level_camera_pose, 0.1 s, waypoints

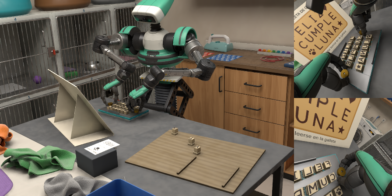R -239 623 1829, -5 100 -7, -100 -4 5, 23, tips 13 27 124, 23 66 125, 6 65 125, -9 40 58, -22 39 53. L -92 620 1699, -5 100 7, 99 4 11, 23, tips 16 -29 124, 24 -66 126, 5 -67 125, -10 -40 60, -22 -40 54. Base. Camera 667, -2 32 95, 100 6 0
R440656707495600493400496505023t500500500i500500500m500500500r500500500l500500500 L477655675495600507599504511023t500500500i500500500m500500500r500500500l500500500 B500500500

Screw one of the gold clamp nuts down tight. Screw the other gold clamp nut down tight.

R440656707502600493422497438036t501494500i500505500m500509499r500500503l500500502 L477655675492600502567504574035t499506500i500493500m501495500r500499503l500500503
